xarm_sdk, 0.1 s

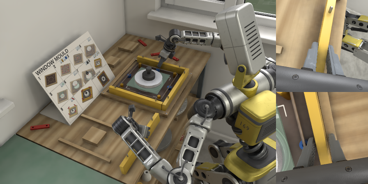R 587 24 828, 30 18 -94, 50 -86 -1, 27. L 199 392 820, 19 -63 -76, -85 -49 19, 18. Base. Camera -515 863 1773, 65 -40 -64, -54 -84 -2
right.set_servo_cartesian([587.3, 24.2, 828.0, -179.4, -20.4, 30.1])
right.set_gripper_position(212)
left.set_servo_cartesian([199.2, 392.4, 820.4, 165.7, -38.8, -50.7])
left.set_gripper_position(136)
base.move(0.0, 0.0, 0.0)

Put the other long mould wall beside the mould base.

right.set_servo_cartesian([587.4, 24.2, 836.0, -179.4, -20.4, 30.1])
right.set_gripper_position(251)
left.set_servo_cartesian([199.2, 392.4, 828.4, 165.6, -38.7, -50.6])
left.set_gripper_position(2)
